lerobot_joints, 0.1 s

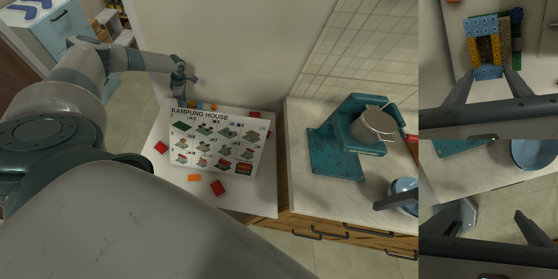R joints 122 65 -136 130 89 -69 61, 443 -359 311, 0 0 -100, 0 -100 0, 128. L joints 66 59 -97 73 86 -60 -44, 589 543 71, 0 0 -100, -87 -50 0, 71. Torso joints 829. Base. Head 34 58. Camera 112 39 799, 43 30 -85, 56 -83 0
{"right_j1.pos": 122.1, "right_j2.pos": 64.5, "right_j3.pos": -136.3, "right_j4.pos": 130.5, "right_j5.pos": 89.3, "right_j6.pos": -68.7, "right_j7.pos": 60.8, "right_grip.pos": 100, "left_j1.pos": 66.4, "left_j2.pos": 58.8, "left_j3.pos": -97.2, "left_j4.pos": 72.7, "left_j5.pos": 85.5, "left_j6.pos": -60.1, "left_j7.pos": -44.1, "left_grip.pos": 55, "t1.pos": 829.1, "forward.pos": 0.0, "left.pos": 0.0, "turn_left.pos": 0.0, "pan.pos": 34.1, "tilt.pos": 58.2}

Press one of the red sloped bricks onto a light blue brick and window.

{"right_j1.pos": 122.1, "right_j2.pos": 64.5, "right_j3.pos": -136.3, "right_j4.pos": 130.5, "right_j5.pos": 89.2, "right_j6.pos": -68.7, "right_j7.pos": 60.9, "right_grip.pos": 100, "left_j1.pos": 67.9, "left_j2.pos": 59.9, "left_j3.pos": -96.9, "left_j4.pos": 75.0, "left_j5.pos": 85.1, "left_j6.pos": -62.0, "left_j7.pos": -42.5, "left_grip.pos": 55, "t1.pos": 829.2, "forward.pos": 0.1, "left.pos": 0.0, "turn_left.pos": 0.0, "pan.pos": 34.1, "tilt.pos": 58.2}
